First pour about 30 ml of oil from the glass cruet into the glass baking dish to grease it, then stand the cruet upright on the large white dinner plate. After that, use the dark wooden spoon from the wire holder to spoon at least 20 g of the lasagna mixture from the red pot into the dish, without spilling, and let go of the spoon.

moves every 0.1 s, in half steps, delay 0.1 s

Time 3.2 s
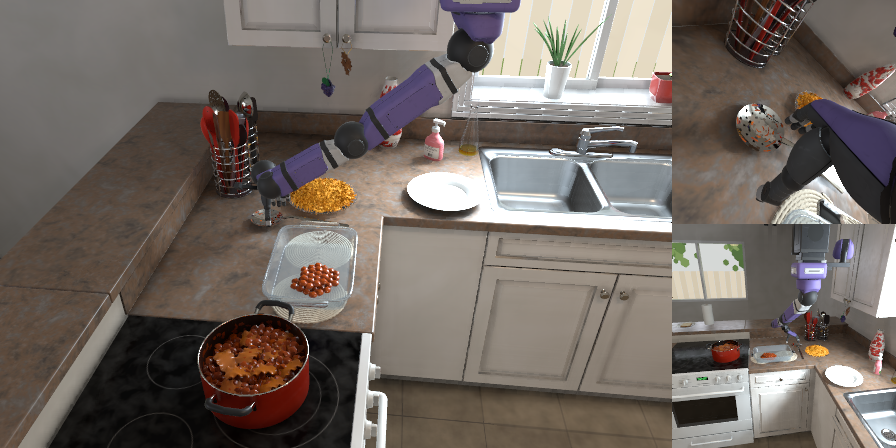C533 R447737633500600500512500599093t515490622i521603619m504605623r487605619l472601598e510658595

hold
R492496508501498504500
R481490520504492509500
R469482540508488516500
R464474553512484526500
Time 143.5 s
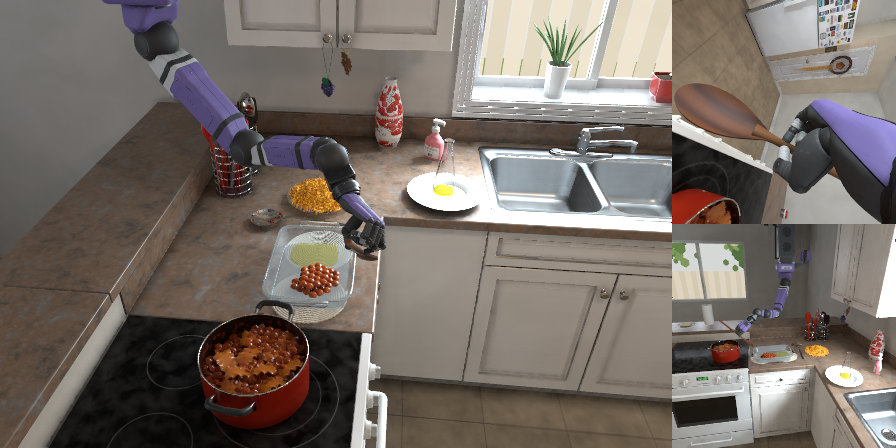C533 R510683499476575439591496459000t517538604i519556603m506531585r491529582l485530569e440662593

B500500432
B500499425
B500499421
B500500419
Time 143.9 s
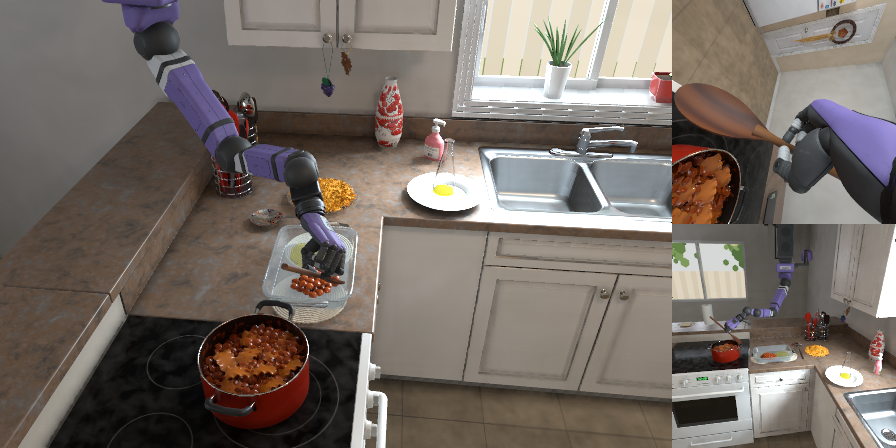C533 R484683478465575444582496443000t517538604i519556603m506531585r491529582l485530569e432662583

B500500421
B500500425
B500500432
B500500440
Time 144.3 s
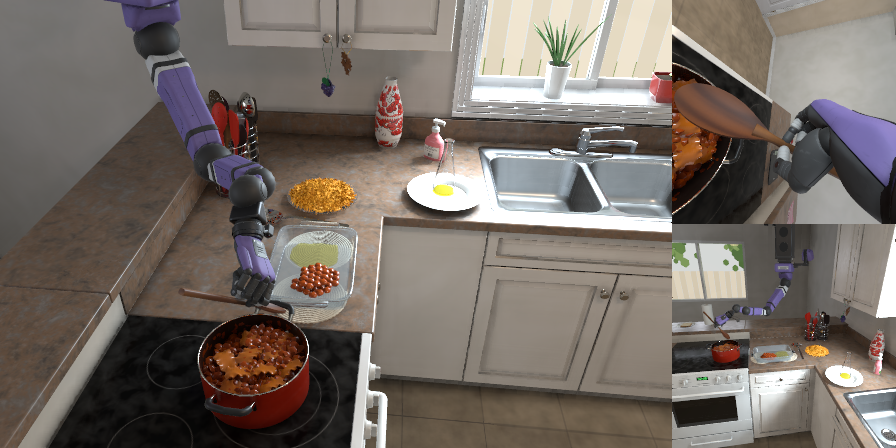C533 R447683459454575453567496426000t517538604i519556603m506531585r491529582l485530569e419662573

B500500452
B500500465
B500500479
hold
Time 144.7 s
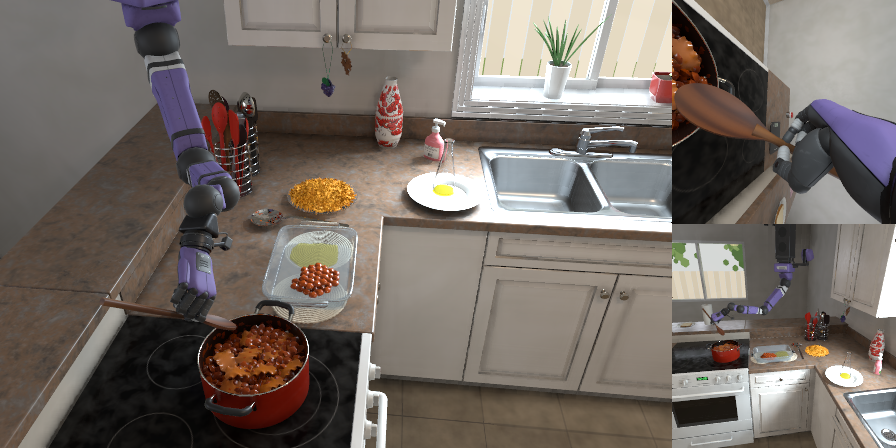C533 R422683451447575460556496417000t517538604i519556603m506531585r491529582l485530569e411663568

hold
hold
hold
hold
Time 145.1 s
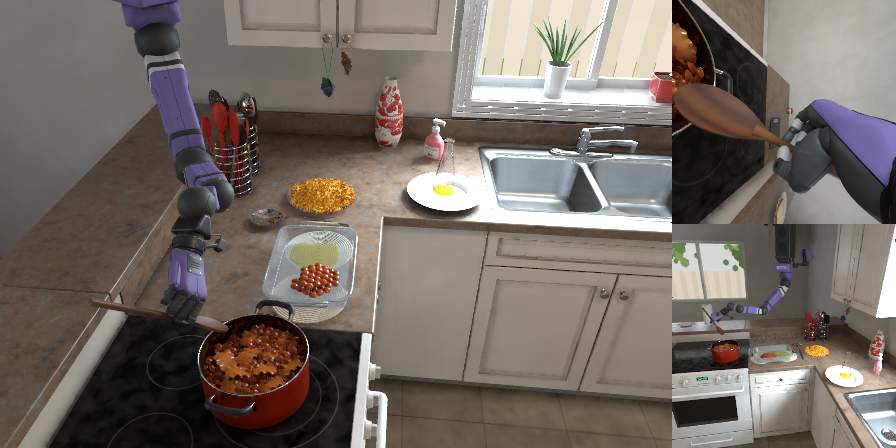C533 R419683451447575461555496417000t517538604i519556603m506531585r491529582l485530569e410662568

hold
hold
hold
hold
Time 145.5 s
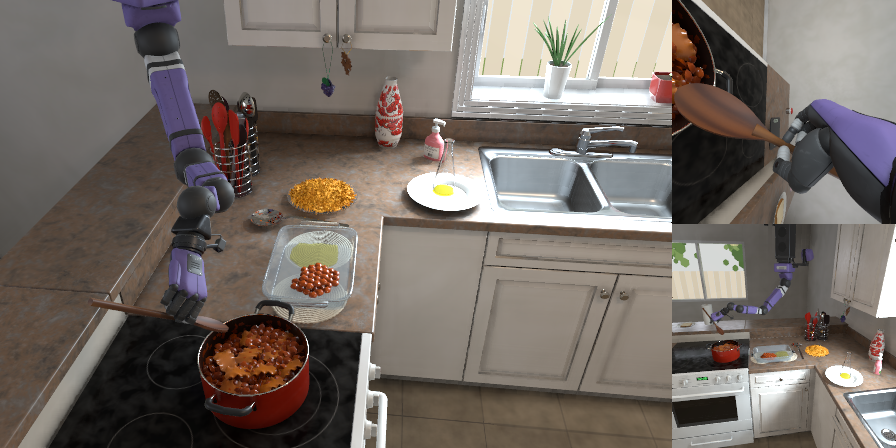C533 R419683451447575461555496417000t517538604i519556603m506531585r491529582l485530569e410662568

hold
hold
hold
hold
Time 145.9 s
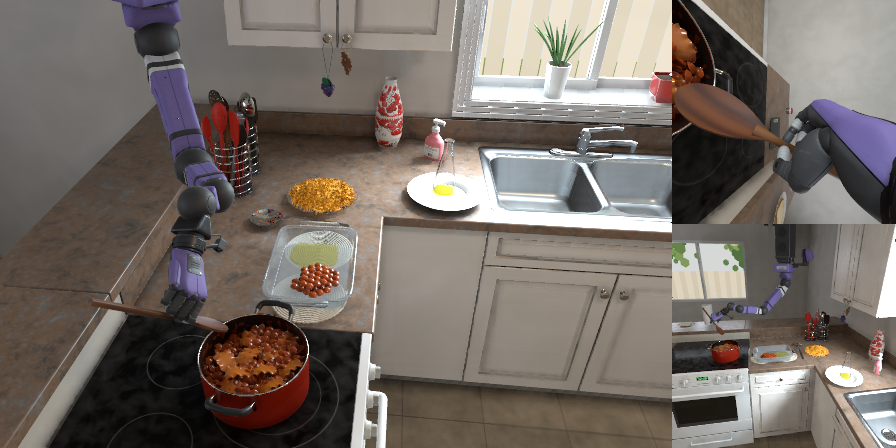C533 R419683451447575461555496417000t517538604i519556603m506531585r491529582l485530569e410662568

hold
hold
hold
hold
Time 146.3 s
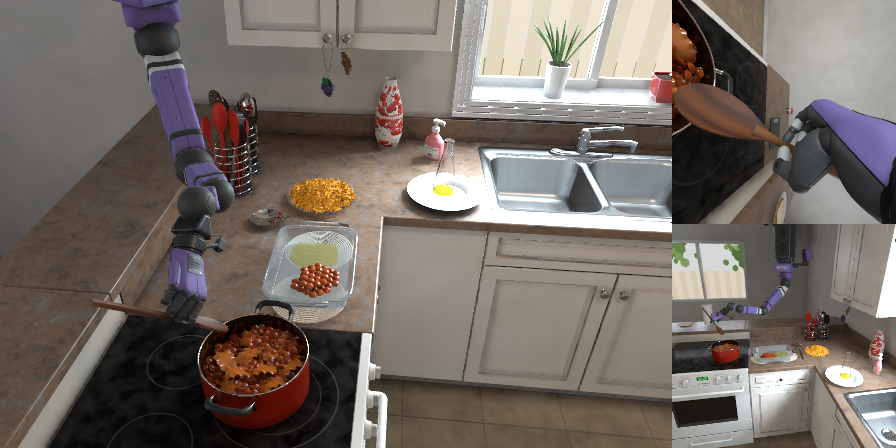C533 R419683451447575461555496417000t517538604i519556603m506531585r491529582l485530569e410662568

hold
hold
hold
hold
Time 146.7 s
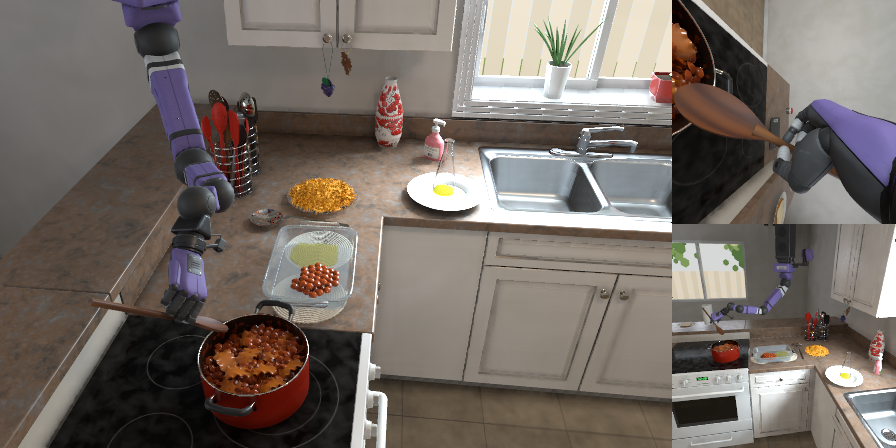C533 R419683451447575461555496417000t517538604i519556603m506531585r491529582l485530569e410662568

hold
hold
hold
hold
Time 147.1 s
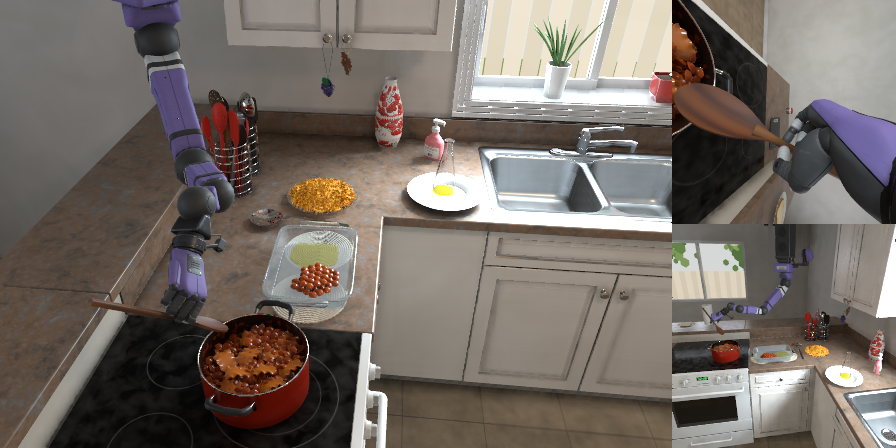C533 R419683451447575461555496417000t517538604i519556603m506531585r491529582l485530569e410662568

hold
hold
hold
hold
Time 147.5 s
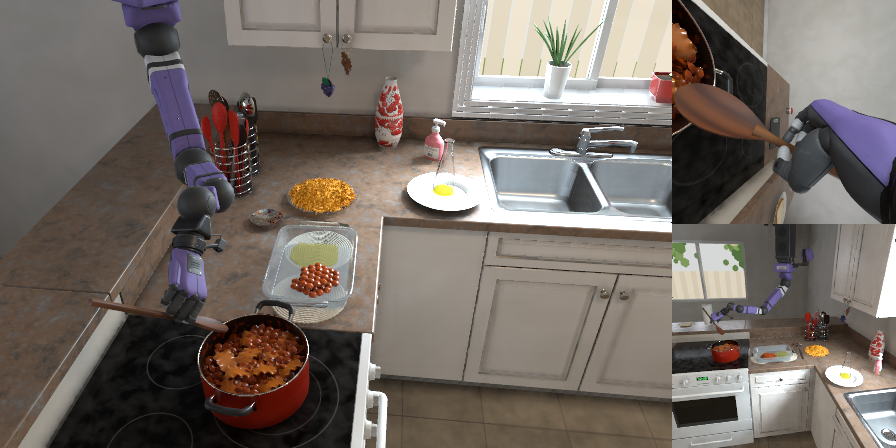C533 R419683451447575461555496417000t517538604i519556603m506531585r491529582l485530569e410662568

hold
hold
hold
hold
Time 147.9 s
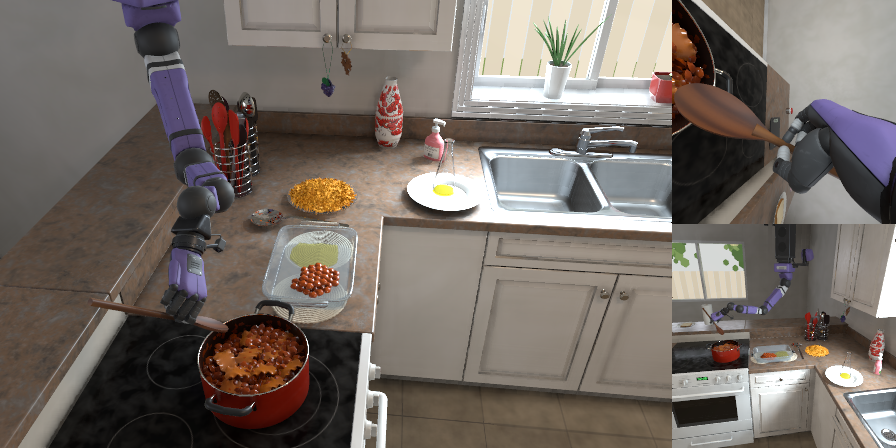C533 R419683451447575461555496417000t517538604i519556603m506531585r491529582l485530569e410662568

hold
hold
hold
hold
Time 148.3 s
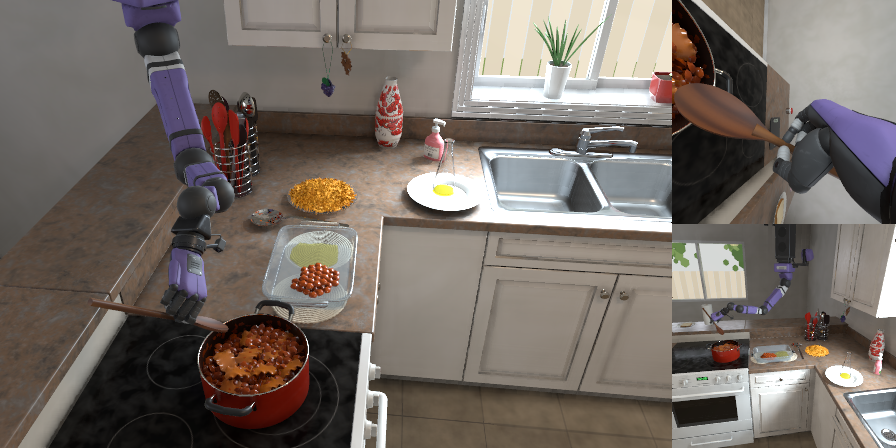C533 R419683451447575461555496417000t517538604i519556603m506531585r491529582l485530569e410662568

hold
hold
hold
hold
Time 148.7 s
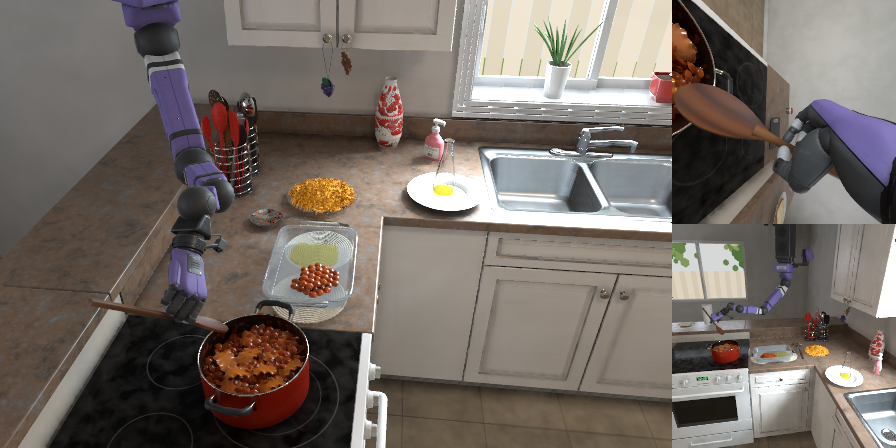C533 R419683451447575461555496417000t517538604i519556603m506531585r491529582l485530569e410662568

hold
hold
R497520497
R493538496500498500500
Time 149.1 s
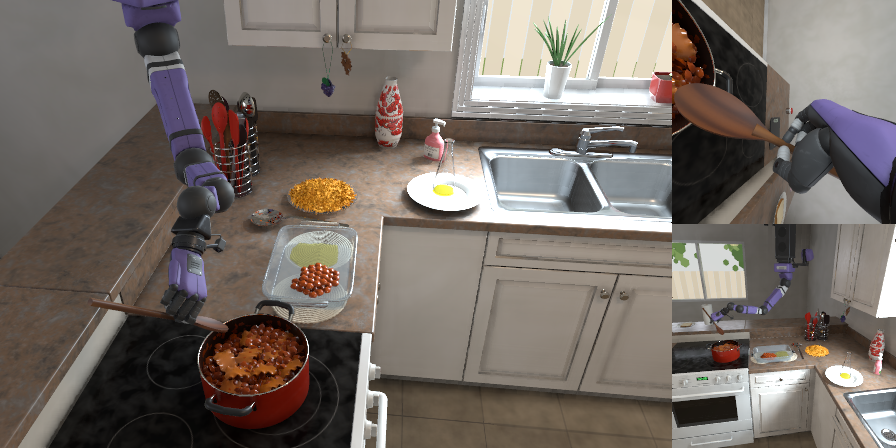C533 R419683451447575461555496417000t517538604i519556603m506531585r491529582l485530569e410662568

R492550498
R498546500498498501500
R505538505
R508534510498498501500
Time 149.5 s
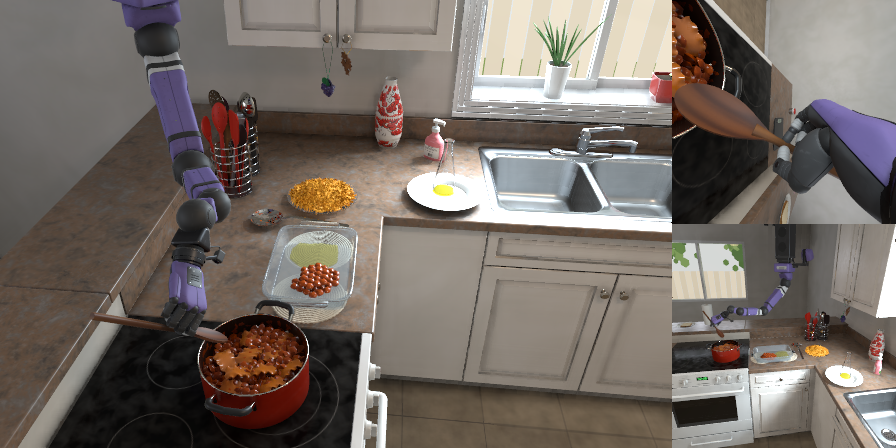C533 R418691450447575460556496417000t517538604i519556603m506531585r491529582l485530569e408665569

R512530511497498503500
R514528512497500503500
R516528512498500501500
R516528512498500501500
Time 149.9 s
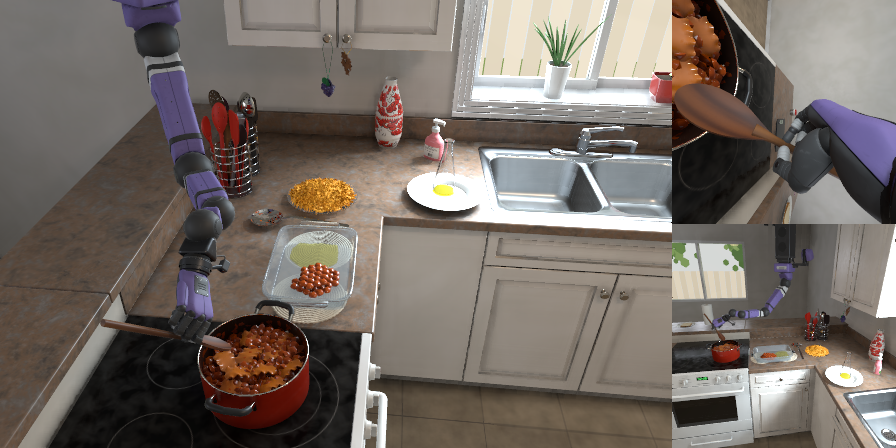C533 R420698452445573459556495417000t517538604i519556603m506531585r491529582l485530569e408668572

R514528512
R516526512
R515526514
R515526514
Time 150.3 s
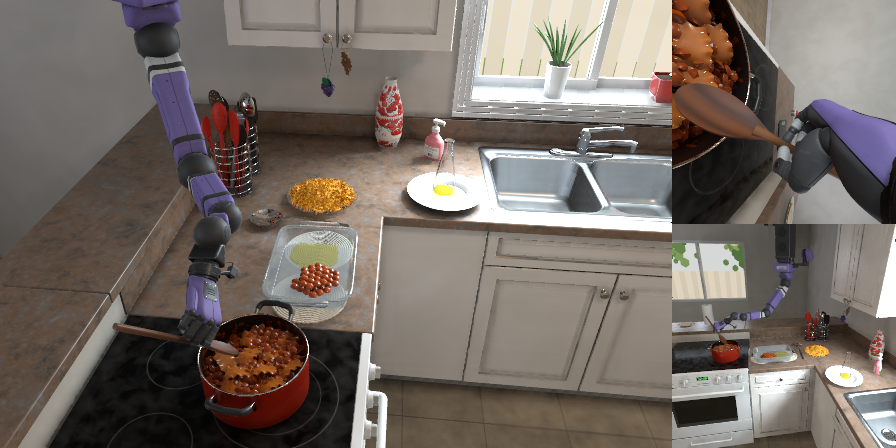C533 R423703455445572458556495417000t517538604i519556603m506531585r491529582l485530569e409669575

R515526514
R516526512
R515526514
R516524512
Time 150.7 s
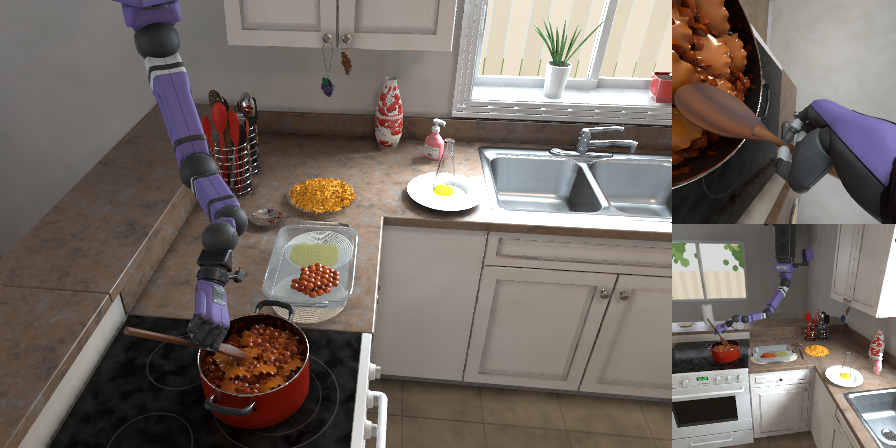C533 R426709458445572458556495417000t517538604i519556603m506531585r491529582l485530569e410671577

R517526515502500499500
R517528515503500497500
R516530516505500495500
R516532518508498494500
